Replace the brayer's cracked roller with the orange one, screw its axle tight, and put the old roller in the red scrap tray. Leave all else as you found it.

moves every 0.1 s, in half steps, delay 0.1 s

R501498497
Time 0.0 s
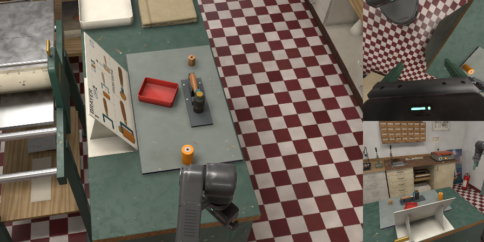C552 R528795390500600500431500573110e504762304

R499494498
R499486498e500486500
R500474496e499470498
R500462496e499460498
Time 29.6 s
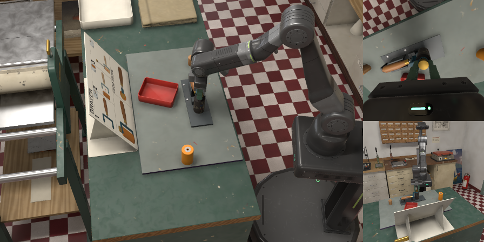C552 R522845547500600500512500401025e591730519

R504500501502390500500
R504500501502390500500
R502500500500392498500
R502500500500392498500
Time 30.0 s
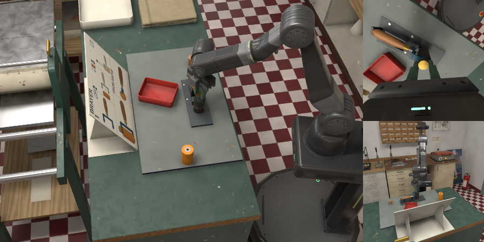C552 R522844547500600500582500443025e591730519

R504500501500390500500
R504500501500390500500
R502500500500392500500
R502500500500392500500
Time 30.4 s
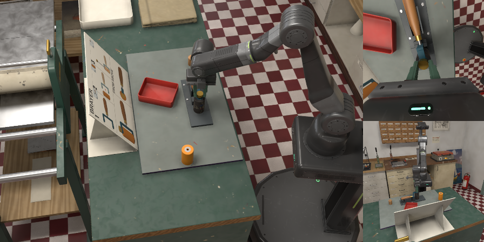C552 R522844547500600500597500523025e591730519

R502500500500392500500
R502500500500392500500
R502500500500398500513
R502500500500430500500
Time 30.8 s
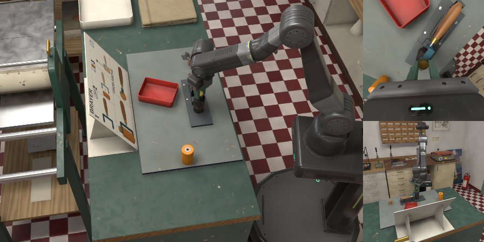C552 R522844547500600500551500586025e591730519

R502500500500466500500
R502498500500488500500
hold
hold
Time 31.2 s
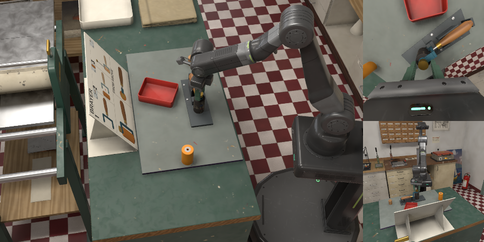C552 R522844547500600500536500593038e591730519

hold
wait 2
R502500498500546502500
R502500498500592500500
R502498500500608500500
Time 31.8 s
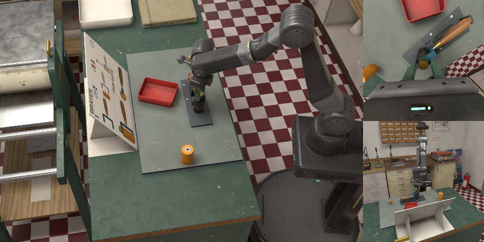C552 R522845547500600500558500581038e591730519

R500498500500608500500
R502498500500608500500
R502498500500608500500
R502498498500610500500
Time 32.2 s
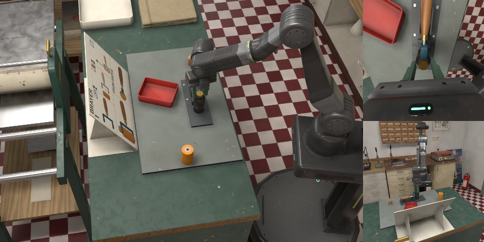C552 R522844547500600500599500512038e591730519

R502500498500610500500
R502500500500608500500
R500498500500608500500
R500498498500608500500
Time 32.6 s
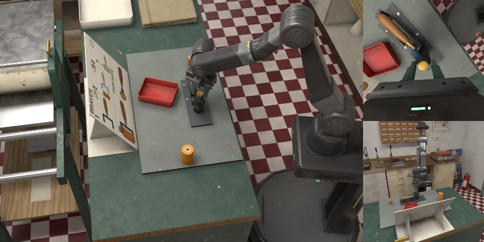C552 R522845547500600500575500434038e591730519

R502500498500608500500
R502500500500608500500
R502498500500608500500
R502498498500610500500
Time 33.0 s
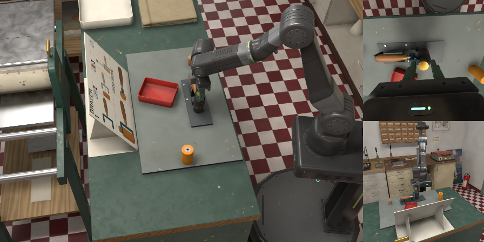C552 R522845547500600500502500400038e591730519

R502498498500610500500
R502498500500608500500
R502498500500608500500
R502498498500608500500
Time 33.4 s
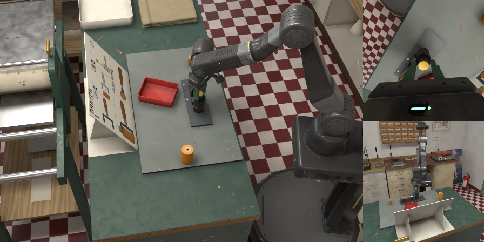C552 R522844547500600500427500432038e591730519

R502500498500608500500
R502500500500608500500
R502498500500608502500
R502498498500610502500
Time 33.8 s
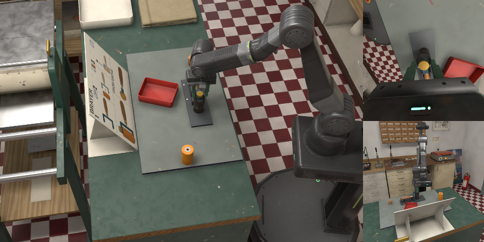C552 R522845547500600500400500508038e591730519

R502498498500602500461
R500498500500568500500
R500498500500534500500
hold
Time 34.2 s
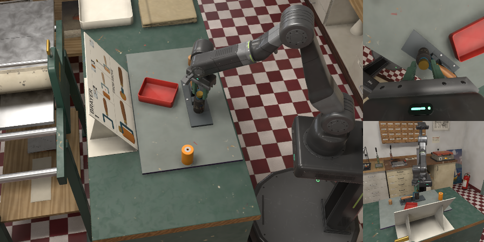C552 R522844547500600500424500565026e591730519

R502500498500502500500
hold
hold
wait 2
R502500498500454500500
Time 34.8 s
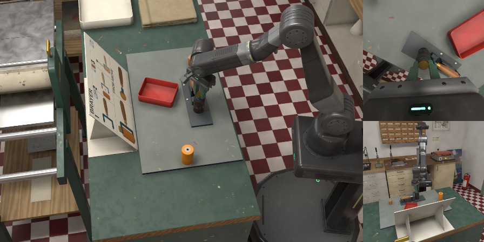C552 R522844547500600500426500567026e591730519

R502500498500408500500
R502500500500392500500
R502500500500392500500
R502500498500392500500
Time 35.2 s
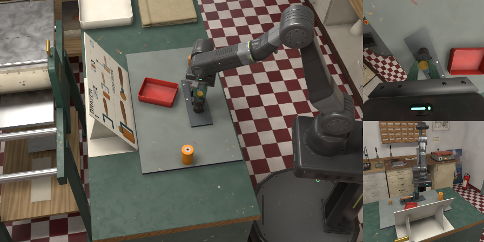C552 R522844547500600500400500498026e591730519

R502500498500390500500
R502500498500390500500
R504500499500392500500
R504500499500392500500
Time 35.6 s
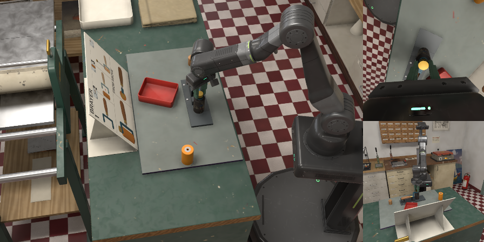C552 R522844547500600500435500424026e591730519

R502500500500392500500
R502500500500392498500
R502500500500390498500
R502500498500390500500
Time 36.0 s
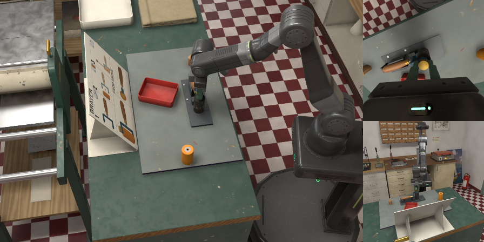C552 R522844547500600500513500401026e591730519

R504500499500392500500
R504500501500392500500
R502500500500392500500
R502500500500392500500
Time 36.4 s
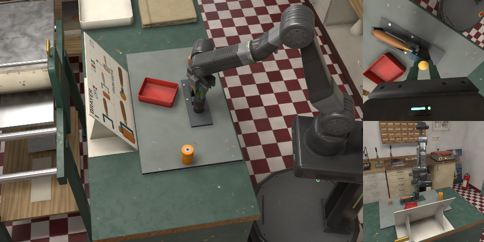C552 R522844547500600500582500443026e591730519

R502500500500390500500
R502500500500390500500
R502500500500392500500
R502500500500392500500
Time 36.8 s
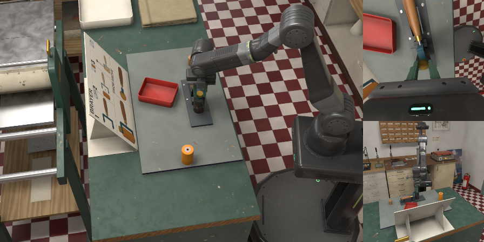C552 R522844547500600500597500523026e591730519

R502500500500392500500
R502500500500392500500
R502500500500398500513
R502500500500430500500
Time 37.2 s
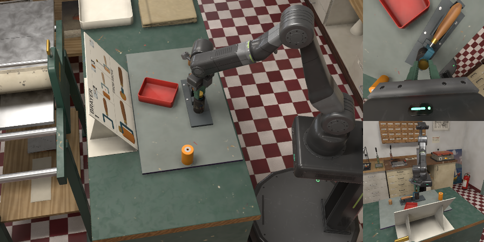C552 R522844547500600500551500586026e591730519

R504500501500466500500
R504500501500488500500
R502498498
hold
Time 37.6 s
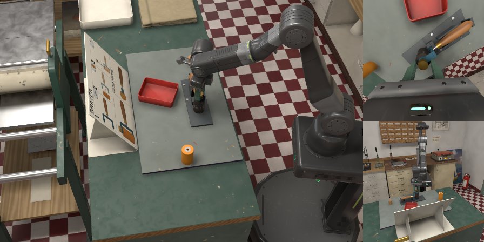C552 R522844547501600500536500593039e591730519

hold
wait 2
R502498500500546502500
R502498500500592502500
R502498500500608500500
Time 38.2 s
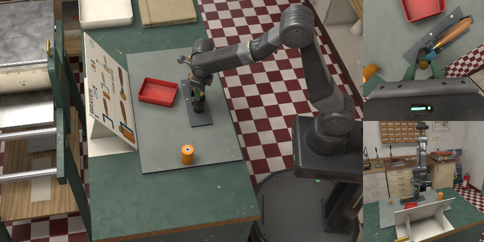C552 R522844547500600500558501581039e591730519

R500500500500608498500
R500500498500608500500
R502498498502608500500
R504498499500610500500
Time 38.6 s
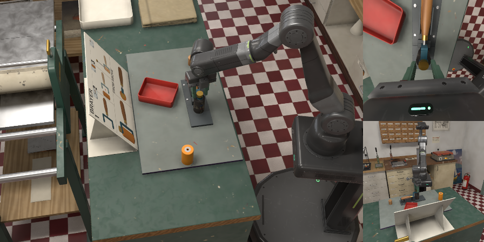C552 R522844547500600500599500512039e591730519

R502498500500610500500
R502498500500608500500
R500500498500608500500
R502500498500608500500
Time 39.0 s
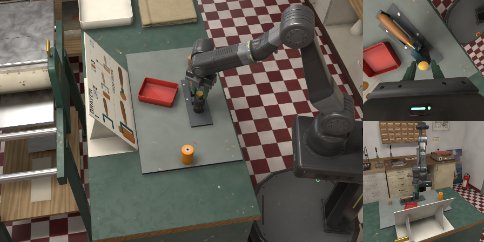C552 R522844547500600500575500434039e591730519

R502498500500608500500
R502498500500608500500
R502498500500610500500
R502498498500610500500
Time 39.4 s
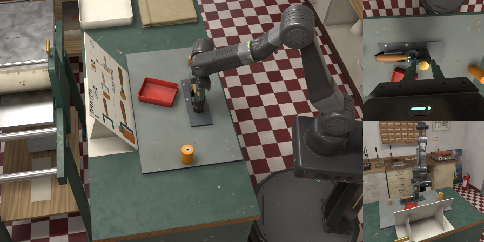C552 R522844547500600500502500400039e591730519

R502498498500608500500
R502500498500608500500
R502500500500608500500
R502498500500608500500
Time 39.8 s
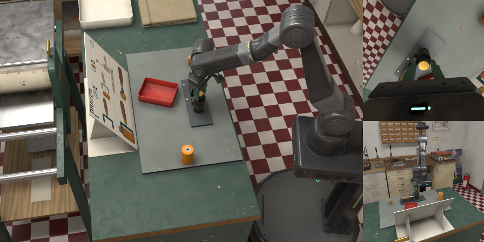C552 R522844547500600500427500432039e591730519

R502498500500608502500
R502498498500608502500
R502498498500610500500
R500498500500610500500
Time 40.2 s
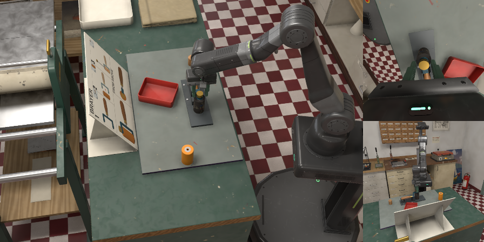C552 R522844547500600500400500508039e591730519

R500500500500602500461
R502500498500568500500
R502498498500532500500
R502498500500512500500
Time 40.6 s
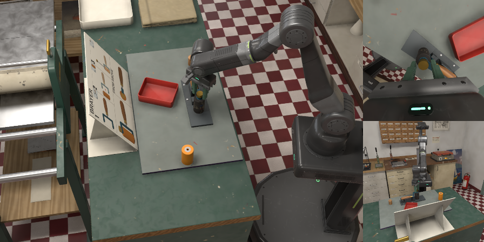C552 R522844547500600500424500565030e591730519

R502498500
hold
hold
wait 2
R502498500500454500500
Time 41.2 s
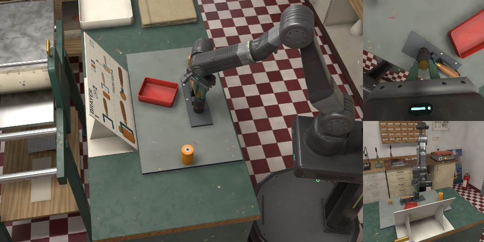C552 R522844547500600500426500567025e591730519

R502498500500406500500
R502498500502392500500
R502498498500392500500
R502498498500392500500
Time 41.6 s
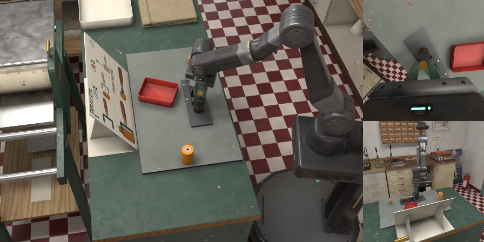C552 R522844547500600500400500508025e591730519

R502498498500392500500
R502498500500392500500
R502498500500392500500
R502498498500390500500
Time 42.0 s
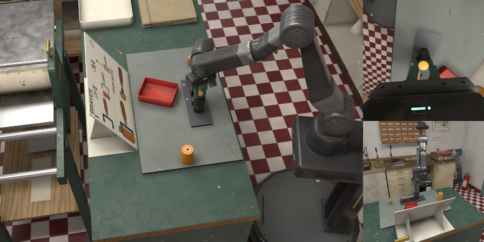C552 R522844547500600500427500432025e591730519

R502498498500390500500
R502498498500392500500
R502498500500392500500
R502498500500392498500
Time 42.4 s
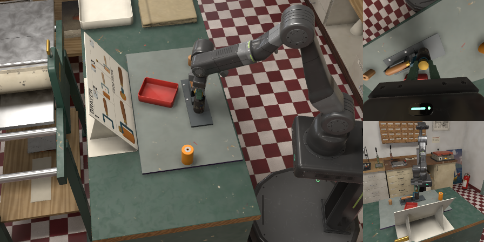C552 R522844547500600500502500400025e591730519

R502498500500392498500
R502498498500390500500
R504498499500390500500
R502498500500392500500
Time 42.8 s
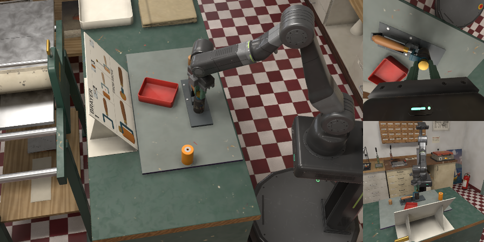C552 R522844547500600500576500435025e591730519

R502498500500392500500
R502498500500392500500
R502498500500390500500
R502498500502390500500
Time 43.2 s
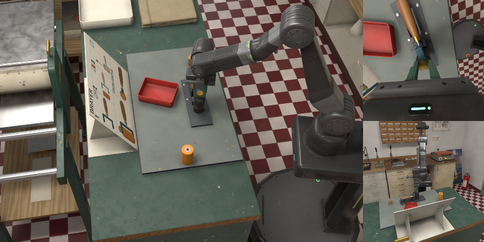C552 R522844547500600499599500512025e591730519

R502496500502392500500
R502494500500392500500
R502494498500398500500
R502496498500430500500
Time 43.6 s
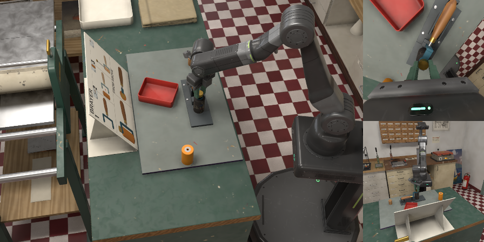C552 R522844548500600500558500582025e591730519

R502496498500466500500
hold
R502498500500498500500
hold
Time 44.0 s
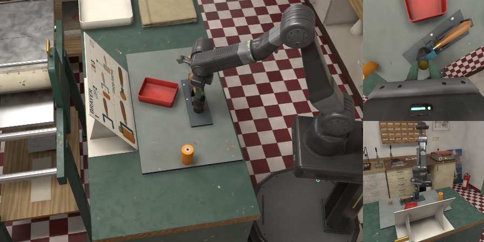C552 R522843547500600500536500593025e591730519

hold
R502488498
R502476498500504500500
R502460498500516500500
R502448500500536500500
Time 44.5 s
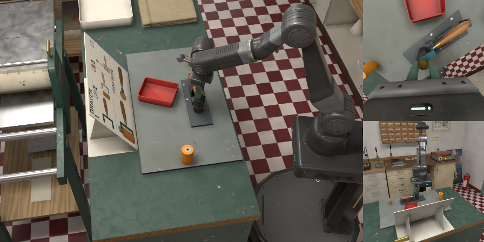C552 R522840547500600500539500592025e594729519

R502438500500562500500
R502436500500584500500
R502434500500594500500
R501436506500594500500
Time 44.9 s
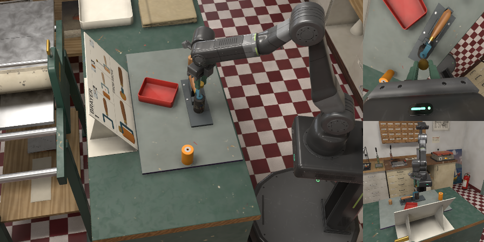C552 R522827547500600500580500560025e600725518

R498448534502578500500
R494466566500562500500
R491486590500566502500
R492500598500580502500
